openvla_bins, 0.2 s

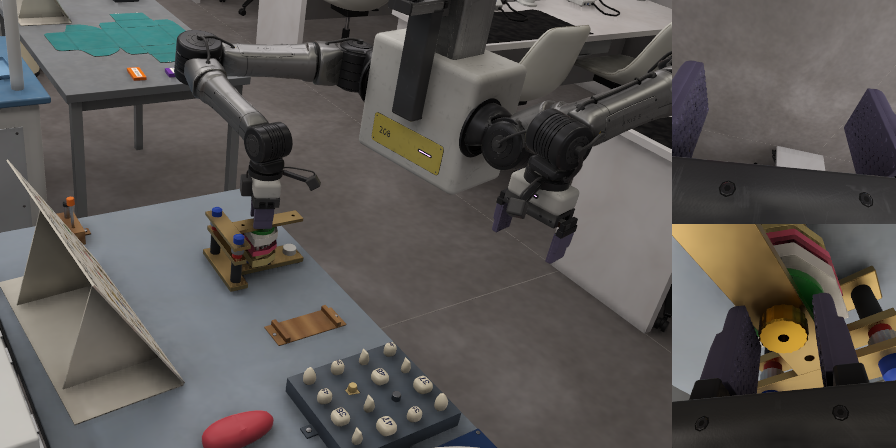R -156 -15 1577, -13 85 52, 21 53 -82, 38. L 308 21 1202, -13 84 52, -67 -46 58, 94. Base. Camera 948, 13 -85 -52

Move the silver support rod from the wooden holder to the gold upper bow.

128 119 123 128 127 128 92 128 128 128 128 128 128 255 128 128 128
